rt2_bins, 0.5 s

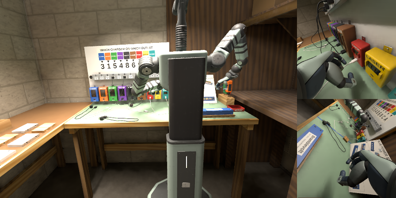R 333 -380 173, 0 0 -100, 42 91 0, 14, tips 14 21 90, 14 58 91, 5 37 62, -9 33 55. L 558 172 105, 56 -3 -83, -5 -100 0, 18, tips 14 -18 90, 14 -61 91, 6 -36 62, -8 -34 55. Base. Camera -905 160 447, 97 5 -25, 4 -100 -5

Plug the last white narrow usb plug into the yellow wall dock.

0 128 128 128 128 128 128 210 128 128 128 128 128 128 128 128 128 128 128 128 99 115 122 157 80 94 106 129 141 139 128 116 140 128 128 128 128 128 128 128 128 128
